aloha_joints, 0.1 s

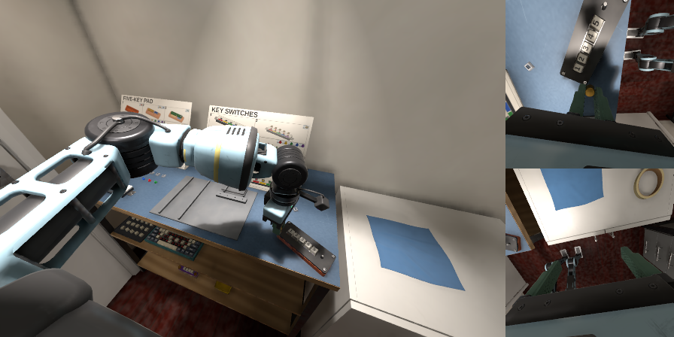R joints -4 114 41 115 -68 89 -141, 415 -378 202, 0 0 -100, 0 -100 0, 110. L joints 124 19 -102 97 96 -80 -30, 483 47 61, 0 0 -100, -96 28 0, 17. Torso joints 413. Base. Camera 193 27 474, 76 25 -60, 32 -95 0
[2.158, 0.337, -1.782, 1.697, 1.673, -1.391, -0.517, 0.15, -0.066, 1.988, 0.708, 2.010, -1.187, 1.546, -2.463, 1.00, 0.413, 0.000, 0.000, 0.000]

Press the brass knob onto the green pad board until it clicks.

[2.134, 0.208, -1.753, 1.627, 1.675, -1.407, -0.551, 0.11, -0.066, 1.986, 0.708, 2.010, -1.187, 1.546, -2.463, 1.00, 0.412, 0.000, 0.000, 0.000]
